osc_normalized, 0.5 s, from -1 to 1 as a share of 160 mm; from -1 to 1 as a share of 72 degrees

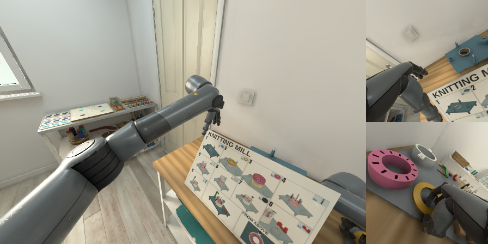R 212 -638 807, 0 -1 -100, -90 -44 0, 6, tips 16 30 107, 25 61 109, 6 44 69, -13 41 61. L 604 -232 1083, 0 1 -100, -65 76 0, 96, tips 17 13 122, 29 -106 123, 6 -107 125, -18 -107 121. Base. Head -10 27. Camera 140 -17 1364, 87 -16 -46, -18 -98 0

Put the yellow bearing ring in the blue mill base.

[0.038, -0.072, 0.368, -0.010, 0.020, 0.091, 1.00, 0.000, 0.000, 0.000, 0.000, -0.008, -0.005, 0.000, 0.001, -0.026, -0.001, 0.007, -0.021, 0.000, 0.000, 0.000, 0.000, 0.000, 0.000, -1.00, 0.000, 0.000, 0.000, 0.000, 0.000, 0.000, 0.000, 0.000, 0.000, 0.000, 0.000, 0.000, 0.000, 0.000, 0.000, 0.000, 0.000]
